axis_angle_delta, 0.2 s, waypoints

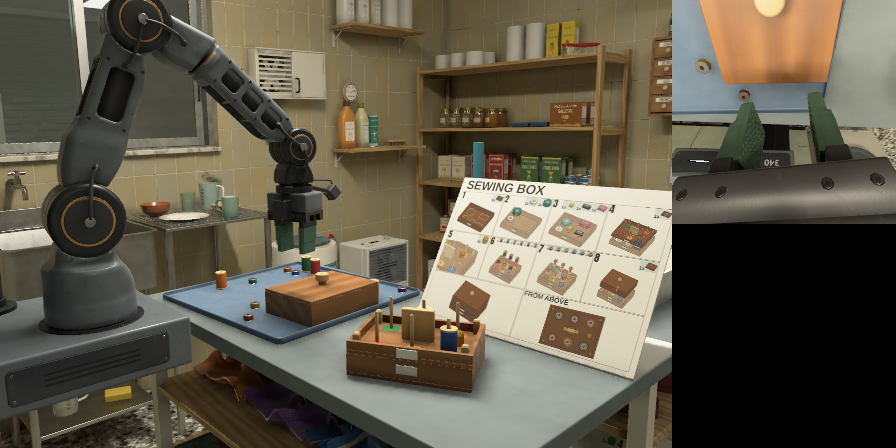R 428 -63 152, 0 -1 -100, 24 -97 1, 42. Base. Camera -229 -947 381, 64 75 -17, 76 -65 -2

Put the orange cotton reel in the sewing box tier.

position: 0.1 5.6 0.0; rotation: 0.99 -0.04 0.14 0.4
base: 0.0 0.0 0.0
